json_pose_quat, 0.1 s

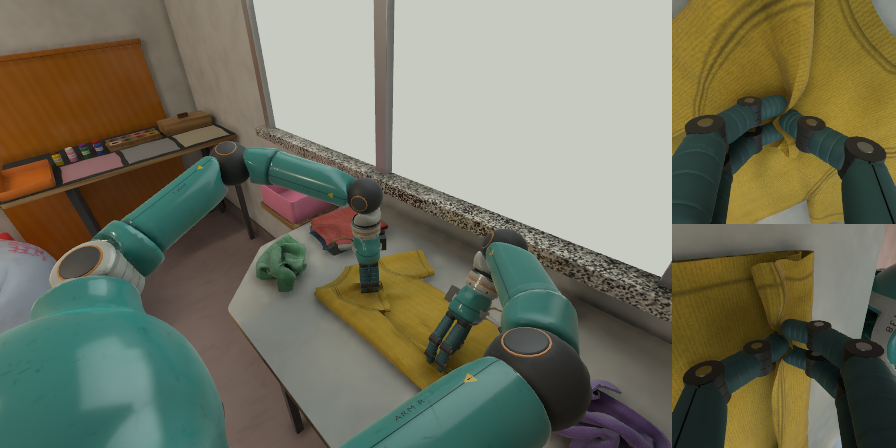R 515 -157 31, -67 2 -74, -74 -1 67, 0, tips 0 -5 142, 12 6 145, -12 5 145. L 558 71 32, -2 -3 -100, 61 79 -4, 0, tips 0 5 142, 12 -6 145, -12 -6 145. Base. Camera 166 -349 598, 50 66 -56, 77 -64 -8
{"right": {"position": [0.515, -0.157, 0.031], "rotation": [0.245, 0.662, -0.658, -0.262], "gripper": 0.000, "thumb": [0.000, -0.005, 0.142], "index": [0.012, 0.006, 0.145], "middle": [-0.012, 0.005, 0.145]}, "left": {"position": [0.558, 0.071, 0.032], "rotation": [0.005, -0.325, -0.946, 0.018], "gripper": 0.000, "thumb": [0.000, 0.005, 0.142], "index": [0.012, -0.006, 0.145], "middle": [-0.012, -0.006, 0.145]}, "base": [0.000, 0.000, 0.000]}

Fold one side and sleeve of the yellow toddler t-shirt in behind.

{"right": {"position": [0.518, -0.156, 0.032], "rotation": [0.246, 0.662, -0.658, -0.262], "thumb": [0.000, 0.011, 0.133], "index": [0.012, -0.008, 0.138], "middle": [-0.012, -0.008, 0.138]}, "left": {"position": [0.559, 0.072, 0.032], "thumb": [0.000, -0.010, 0.133], "index": [0.012, 0.009, 0.138], "middle": [-0.012, 0.009, 0.138]}}
